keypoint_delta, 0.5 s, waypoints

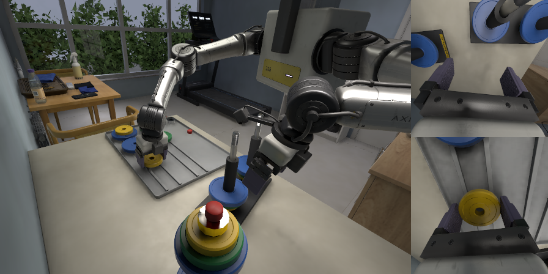R -171 440 626, -12 98 14, 77 0 63, 76. L 144 272 350, -18 97 18, 71 0 71, 94. Base. Camera 479, 3 48 88, 100 -6 0

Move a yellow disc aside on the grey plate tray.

R500512499489501492510501510 L499500500501500500501499500 B500500500
